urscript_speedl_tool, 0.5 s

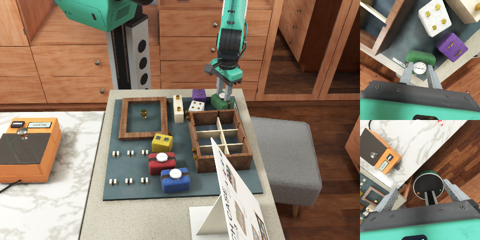R -576 449 924, 0 100 0, -84 0 54, 110. L 163 728 972, -1 100 1, -54 -1 84, 33. Base. Camera 796, 1 66 75, 100 -1 0

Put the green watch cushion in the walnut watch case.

speedl(in_tool([-0.001, 0.001, 0.000, 0.00, 0.00, 0.00]), a=5) # right
rq_move(0) # right
speedl(in_tool([0.071, -0.042, -0.147, 0.01, 0.00, -0.59]), a=5) # left
rq_move(201) # left
set_base([0.000, 0.000, 0.000])
